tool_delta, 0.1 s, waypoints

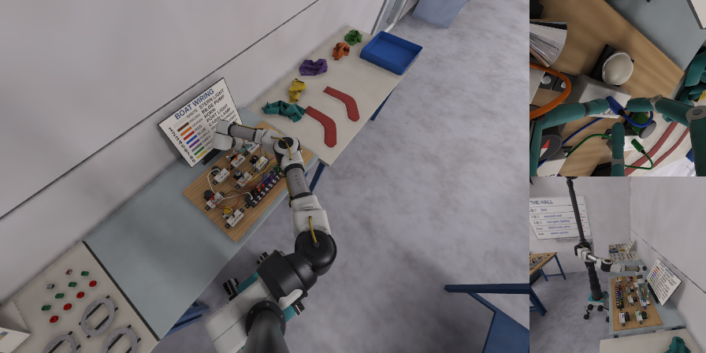R -89 1039 764, 42 75 52, 49 -66 57, 24, tips 0 -18 200, 16 9 199, -16 9 199. Base. Camera 1098, 0 89 46, 100 0 0

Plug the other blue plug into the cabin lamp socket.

R500500482500500499501t500500500i500500501m500499501 B500500500
